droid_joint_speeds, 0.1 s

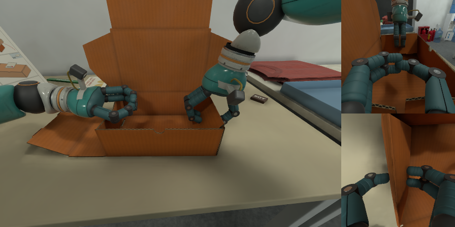R joints 79 49 -78 97 82 -65 -25, 474 -89 39, 5 21 -98, -1 98 21, 28, tips 0 -23 127, 12 22 128, -12 21 128. L joints 40 42 -36 75 139 -63 -14, 476 78 89, 2 -100 -9, -99 -1 -11, 0, tips 0 3 126, 12 -1 129, -12 -1 129. Torso joints 471. Base. Head 0 35. Camera 194 -1 259, 82 0 -57, 0 -100 0

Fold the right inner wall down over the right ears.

[-0.22, 0.25, 0.06, 0.33, -0.36, 0.43, 0.19, 0.93, 0.000, 0.017, 0.005, 0.000, -0.018, 0.009, 0.000, -0.015, 0.008, 0.00, 0.00, 0.00, 0.01, 0.00, 0.01, 0.01, 1.00, 0.000, 0.000, 0.000, 0.000, 0.000, 0.000, 0.000, 0.000, 0.000, 0.000, 0.000, 0.000, 0.00, 0.00, 0.00]
